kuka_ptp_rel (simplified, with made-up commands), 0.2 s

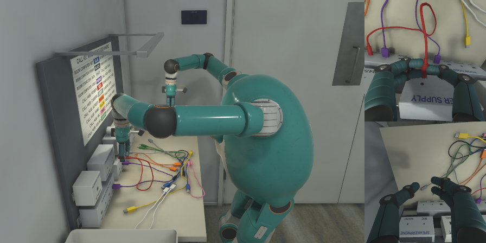R joints 71 94 -44 128 101 -91 -36, 361 -313 183, 4 0 -100, 0 100 0, 23, tips 0 -20 146, 12 19 146, -12 19 147. L joints 103 47 -81 87 95 -83 -23, 530 99 132, 5 1 -100, -9 100 1, 4, tips 0 10 128, 12 -10 130, -12 -12 129. Torso joints 461. Base. Camera 284 1058 682, 1 -93 -38, -100 -1 -1

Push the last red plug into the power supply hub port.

R: PTP_REL {A1 0.02, A2 0.02, A3 0.02, A4 0.08, A5 0.02, A6 -0.01, A7 0.08}
R: GRIP(22.5)
L: PTP_REL {A1 0.03, A2 1.63, A3 -0.60, A4 4.79, A5 -5.44, A6 3.22, A7 2.04}
L: GRIP(0.0)
